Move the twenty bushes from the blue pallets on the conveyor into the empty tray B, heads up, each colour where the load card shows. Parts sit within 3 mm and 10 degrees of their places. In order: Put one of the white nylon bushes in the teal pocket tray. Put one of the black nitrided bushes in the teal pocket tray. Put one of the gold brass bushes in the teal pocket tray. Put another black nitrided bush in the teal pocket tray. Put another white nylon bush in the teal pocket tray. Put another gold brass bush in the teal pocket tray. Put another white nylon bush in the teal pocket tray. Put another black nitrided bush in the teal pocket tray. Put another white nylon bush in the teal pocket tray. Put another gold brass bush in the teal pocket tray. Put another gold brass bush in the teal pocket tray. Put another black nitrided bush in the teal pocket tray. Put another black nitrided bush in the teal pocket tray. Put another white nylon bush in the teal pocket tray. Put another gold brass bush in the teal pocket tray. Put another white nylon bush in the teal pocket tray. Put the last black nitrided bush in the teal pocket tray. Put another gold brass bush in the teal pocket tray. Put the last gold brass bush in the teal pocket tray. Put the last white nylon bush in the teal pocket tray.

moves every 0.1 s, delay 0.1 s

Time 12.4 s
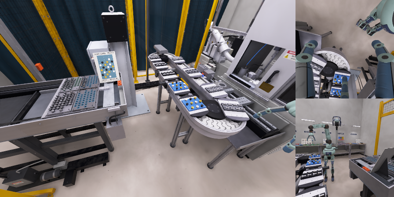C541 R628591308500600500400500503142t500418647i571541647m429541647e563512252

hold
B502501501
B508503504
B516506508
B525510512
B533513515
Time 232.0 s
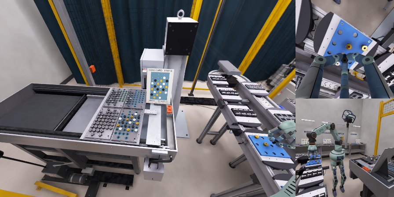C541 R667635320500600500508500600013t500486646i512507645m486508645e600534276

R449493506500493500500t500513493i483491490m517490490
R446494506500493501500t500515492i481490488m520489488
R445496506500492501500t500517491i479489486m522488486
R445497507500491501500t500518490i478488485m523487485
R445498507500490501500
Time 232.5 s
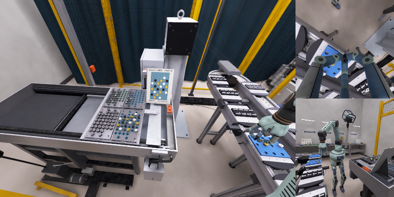C541 R642632323501600500495500600013t500486645i512507645m486508645e586525274

R446499506499489501500t500517490
R446499506499489501500m522487485
R445500506500489501500
R445500507500488501500
R445501507500488501500
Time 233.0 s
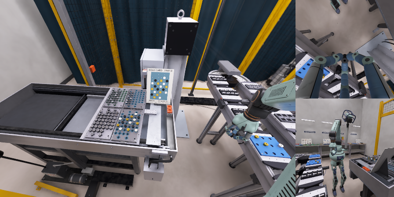C542 R612631327501600500476500597013t500487645i512507645m486508645e571518270

R445501507500488501500
R446502506500488501500m523487484
R445502506500487501500
R444502507500487501500
R446502507500487501500
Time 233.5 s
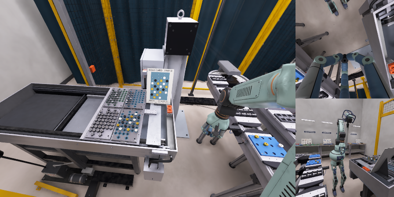C541 R582632331501600500453501588013t500487645i512507645m486508645e560515267

R446503507500487501500
R446503507500487501500
R444504507500486501500
R445504507500487501500
R445504507500487501500
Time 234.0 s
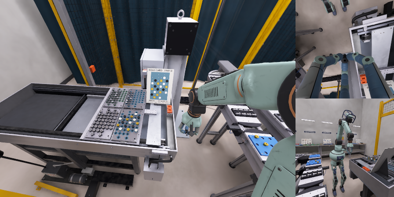C541 R549634334501600499431501572013t500487645i512507645m486508645e550516269

R446504507500487502500
R446504507500488502500
R445504507500488501500
R444505507500488501500
R446505507500488501500
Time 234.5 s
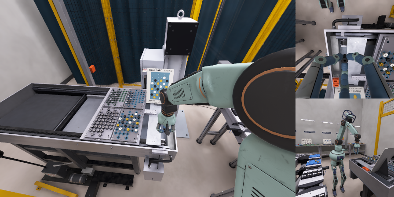C541 R521636338501600499417501556013t500487645i512507645m486508645e542519274

R446504508501488501500i477489485m523486484
R445505507501489501500
R445505507500490501500
R444505507500490501500
R446506507500490501500t500515492i480490487m521488486
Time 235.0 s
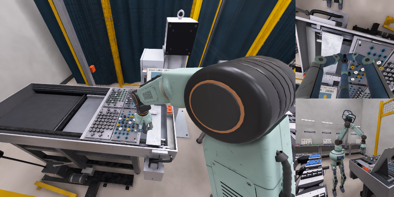C541 R492639341501600500407501537013t500487645i511507645m486508645e528526282

R447507507500491501500t500517490i478489485m524487484
R446507507500492501500
R449508506500493501500
R454508505501494501500
R462509505501495501500
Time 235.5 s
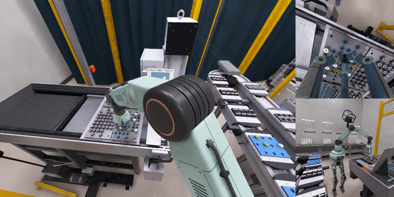C542 R462642345501600499402501521013t500487645i511507645m486508645e512538288

R470509504500497501500
R481510502500498501500
R490510501t499512494i484492490m518489489
R497506501t499511494i485492491m517490490
R499502500t499511494
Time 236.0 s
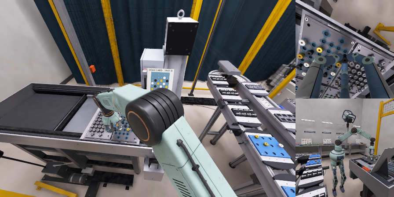C542 R448647347500600500401500516013t500487645i511507645m486508645e503547291

R500500500t499512494
Rt499512494
R500501500
R500506500
R500512500
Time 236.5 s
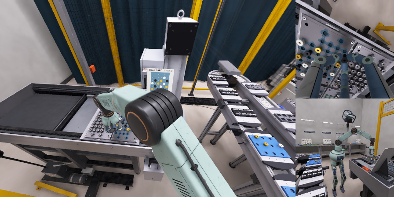C541 R448648347500600500401500516013t500486645i511507645m486507645e503548291

R500514500
R500512500
R500509500
R501507499
hold
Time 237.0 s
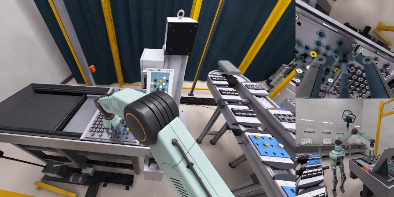C542 R448654347500600500401500516013t500486645i511507645m486507645e502550292

R500501500
hold
hold
R500502500t499509496i489493494m514493493
R500503500t500503499i496497498m505498498
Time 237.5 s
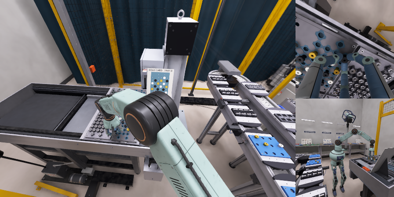C541 R448655347500600500401500516013t500486645i511508645m486507645e501551293

R500503500t500499500i501500500m499501500
Rt500497500i503502500m497502500
R500496500t500495500i504503500m496502500
R500492500i503502500
R501486500t500497500i504502500m499501500
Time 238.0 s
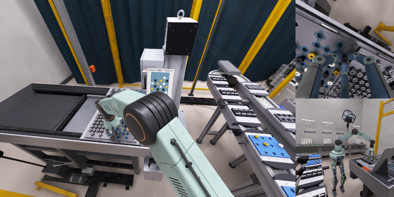C542 R448655347500600500401500516020t500482646i514509646m483509646e501551293

R504482500t500498500m499501500
R515483498500502499500t500498501i503501501
R527485497500503499500m499501501
R539488496500504500500i502500501
R546490495500506500500t500499500
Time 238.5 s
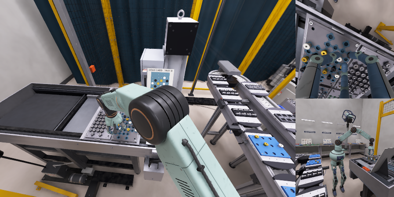C541 R455647346500600500402500518028t500478647i519511646m481510646e507544290

R551491494500508500500i501500500m500501500
R553492494499509500500
R555493494499509499500
R555494494500510499500
R555494494500511499500
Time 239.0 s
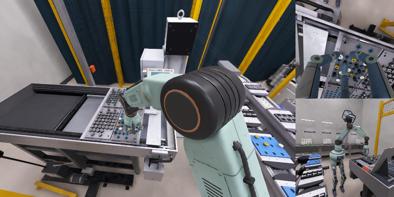C541 R482643343499600500405499532030t500477647i520511647m480512647e523530285

R555493494499511499500
R554494494499511499500
R555494494500512499500
R555494494500512499500
R554494494499513499500
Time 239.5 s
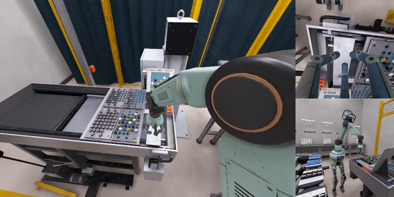C542 R512639339499600500414499552030t500477647i520511647m480512647e538521277

R555495494499514499500
R555495494500513499500
R556495494500513499500
R555495494500514499500
R555495494500514499500
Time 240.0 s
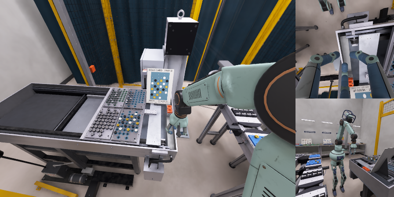C541 R545636335499600500432499573030t500477647i520511647m480512647e551516269

R555495494500514499500
R555495495499514499500
R556496495499514499500
R556497494500514499500
R556497494500513499500
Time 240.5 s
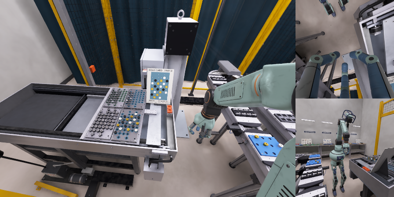C541 R572634331499600500451500587030t500477647i520511647m480512647e558515267

R555497495500513499500
R556497495499513499500
R556498495499513499500
R556499495500512499500
R555499494500512499500
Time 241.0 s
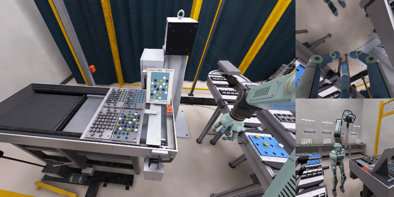C541 R603632328499600500474500597030t500477647i520511647m480512647e567517269

R555499494500511499500
R556501495500511499500
R556502495500510499500
R556503494499510499500
R554504494500509499500
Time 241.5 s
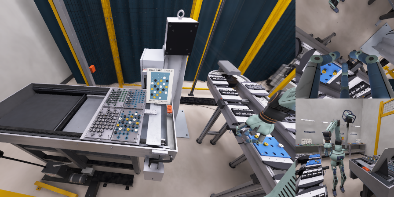C542 R633632324499600500495500600030t500477647i520511647m480512647e582523273

R551506495500507499500
R546507495500506499500
R539508496500505499500
R530509497500504499500
R520510498
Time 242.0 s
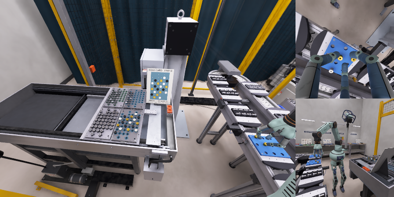C541 R661636321499600500509500600030t500477647i520511647m480512647e600534277

R510510499500501499500
R503506500
hold
R500500500
hold
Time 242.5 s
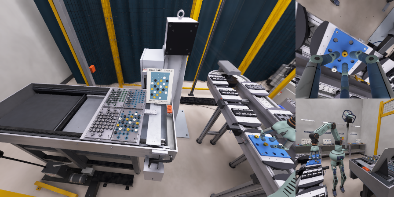C541 R665639320500600500511500599030t500477647i520511647m480512647e602536277

R500502500
R500509500
R500515500
R500514500
R500511500
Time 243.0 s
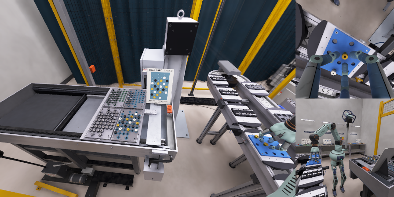C542 R665643320500600500510500599030t500477647i520511647m480512647e603537278

R500506500
hold
hold
Rt500506500i496498500m504497500
hold
Rt500506500i496498500m504497500
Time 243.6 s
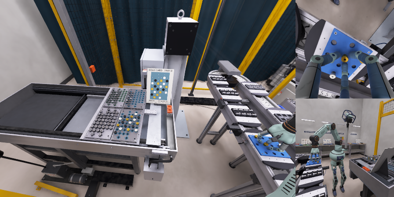C541 R665645320500600500510500599025t500480647i518511647m482511647e604539279

Rt500504500i496497500m505497500
Rt500504498i495497498m505498498
Rt500511495i487492493m513493493
Rt500515492i482490489m517490489
R500496500t500513494i483491490m515491491
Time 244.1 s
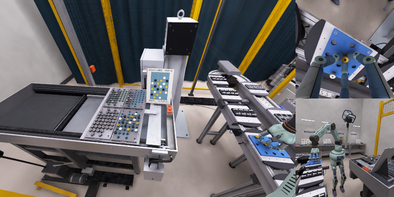C541 R665645320500600500510500599014t500486646i514508646m487507646e604539279

R500491500t500512494i483491490m515492491
R500486500t500512494i483490490m516492491
R498482500
R489480501500499500500i483489489m517492490
R476481503500498500500
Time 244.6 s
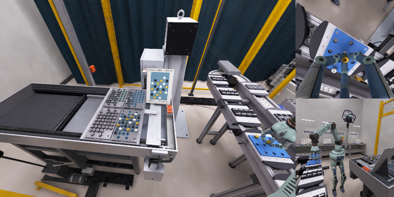C542 R664639320500600500510500599013t500487646i514508646m487507645e602536277

R463485505500496500500
R454489506500495500500t500513493i482489489m518492490
R448493506500494501500
R446495506500493501500
R444496506500492501500
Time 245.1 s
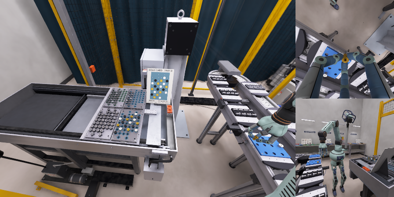C541 R641632323500600500501500600013t500487646i514508646m487507645e588526274

R444497506499492501500
R445499507499492501500
R445499507500491501500
R445500507500490501500
R445501506500490501500
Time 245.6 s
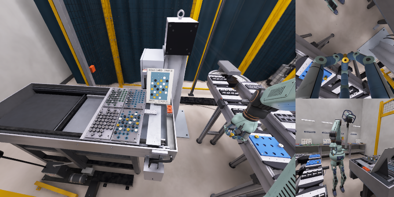C542 R611631327501600500485500599013t500487646i514508646m487507645e572519270

R446501507500490501500
R444501507500489501500
R445502506500489501500
R444503506500489501500
R445503507500489501500
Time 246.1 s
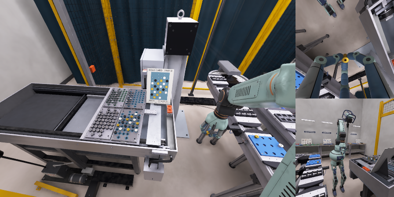C541 R581632331501600500466501594013t500487646i514508646m487507645e560515267

R445503507500489501500
R445503507500489501500
R445504507500489501500
R444505507500489501500
R444504508500489501500
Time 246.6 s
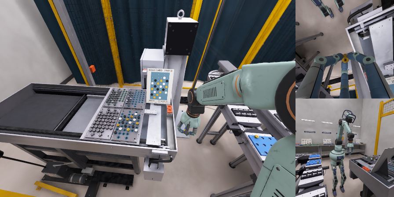C541 R550634334501600499447501585013t500487646i514508646m487507645e552515268

R444504508501489501500i481490488m518493490
R444505507500489501500
R445505507500490501500
R444506508500490501500
R444506508500490502500
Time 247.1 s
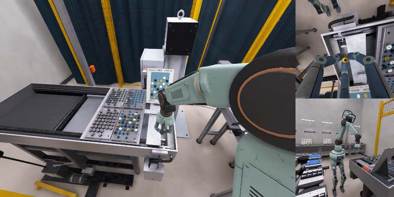C542 R520637338501600500431501573013t500487645i514508646m487507645e543519274

R444506507500490502500
R444506507500491501500
R445506507500492501500
R444507507500492501500
R445507507501493501500t500513493i480489488
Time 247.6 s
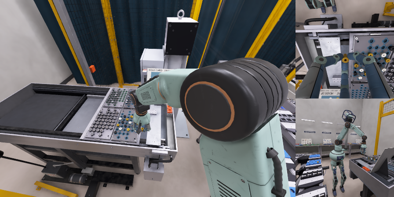C541 R490640342501600499420501560013t500487645i514508646m487507645e529526282

R449508507501494501500
R454508506500495501500
R462509505500496501500
R471510504500497501500
R481511502
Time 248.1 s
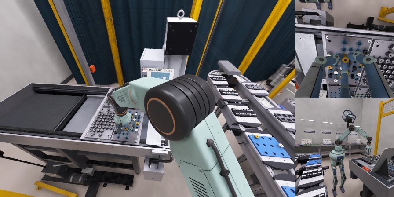C542 R465644345500600499414501551013t500487645i514508646m487507645e514537288

R490510501501499500500
R496506501
hold
R500500500500500501500
hold
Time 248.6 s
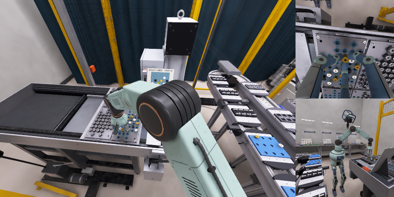C541 R461648346500600500413500550013t500487645i514508646m487507645e510541290

hold
R501507500
R502513500
R501514500
R500511500
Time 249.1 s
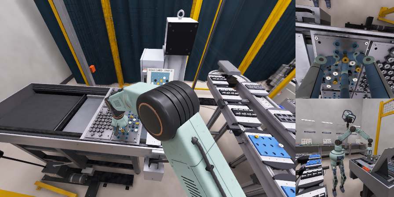C542 R461651346500600500413500550013t500487645i514508646m487507645e510542291

R500509499
R501508499i480489487m519494490
hold
hold
hold
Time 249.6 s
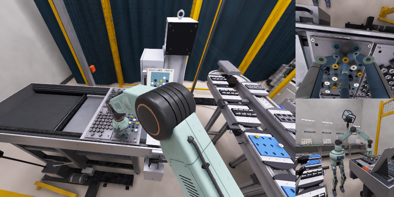C542 R461655345500600500413500550013t500487645i514508646m488508645e509544292

R500502500t500506497i489494494m510496495
R500504500t500499500i499500500m500499500
Rt500498500i502501500m498501500
Rt500496500i503502500m497502500
R500496500t500494500i505503500m495503500
R500492500t500493500i505503500m495503500
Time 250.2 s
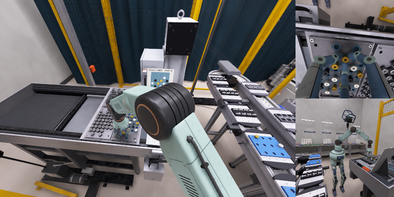C541 R461656345500600500413500550020t500483646i516510646m485509646e509544292

R500487500t500495501i503501501
R503483500m498501501
R514482499500501500500
R526484499500503500500
R538487498500504500500
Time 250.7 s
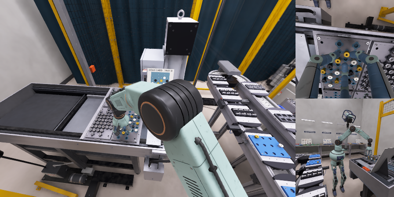C542 R464649345500600500414500551030t500477647i520511647m480512647e512540290

R545490497499505499500
R549491497499506499500
R552492497500507499500
R554492497500508500500
R553493497500508500500
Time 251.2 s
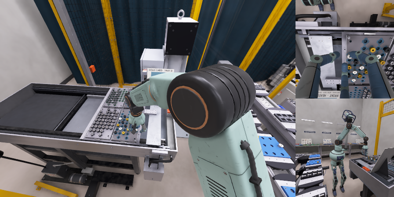C542 R489643344500600500419500559030t500477647i520511647m480512647e526529285

R554494497500508499500
R553494497499509499500
R553494497499510499500
R554494497500510499500
R553494497500510499500
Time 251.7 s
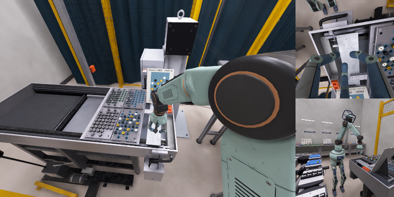C541 R518640342499600500431500572030t500477647i520511647m480512647e540521279

R553494497500510499500
R554494497500511499500
R553494497500511499500
R554494497499511499500
R553495497499511499500
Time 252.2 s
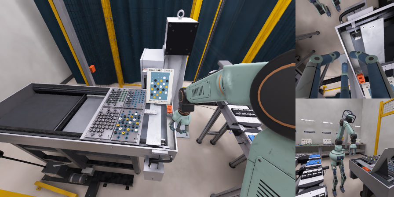C541 R547636340499600500446499584030t500477647i520511647m480511647e551518273

R553496497500511499500
R554495497500511499500
R554495497500511499500
R554496497500511499500
R553497497500511499500
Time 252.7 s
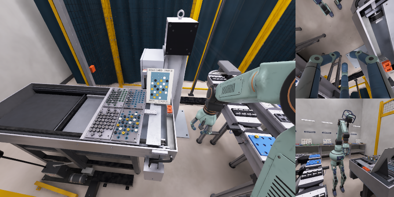C541 R577634338499600500465500594030t500477647i520511647m480511647e560517272

R553497498500510499500
R554498498499510499500
R555498497499510499500
R554499497500510499500
R553500497500509499500
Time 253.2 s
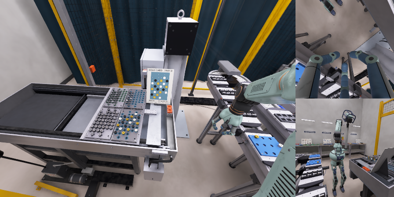C542 R607632335499600500484500599030t500477647i520511647m480512647e570520274

R553500497500509499500
R554501497500509499500
R554503497500508499500
R554504497500507499500
R550505497500506499500
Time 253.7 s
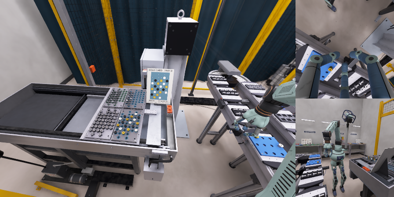C541 R636632334499600500501500600030t500477647i520511647m480511647e585527279

R545507497500505499500
R537509498500504499500
R529510498500503499500
R518510499
R510510499
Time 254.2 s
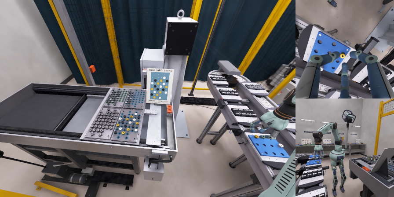C542 R658636332499600499510501600030t500477647i520511647m480511647e598537282

R503506500
hold
hold
hold
R500508500
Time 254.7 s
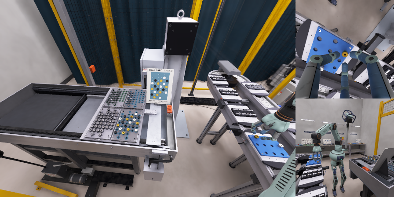C541 R661639332500600499510501600030t500477647i520511647m480511647e600539283

R500516501
R500516501
R500511500
R500505499
R499502499
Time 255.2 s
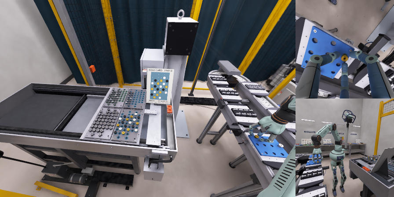C542 R661645332500600499510500600030t500477647i520511647m480511647e602541284

hold
hold
Rt500505500i495497500m505497500
hold
Rt500505500i494497500m505497500
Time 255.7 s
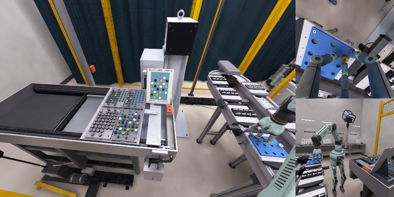C541 R661645332500600500510500600025t500480647i518510647m482510647e602541284

Rt500501500i498499499m502499499
Rt500508497i490494495m510494495
Rt500515492i481489488m519489488
Rt500522488i474485482m526485482
Ri475486482
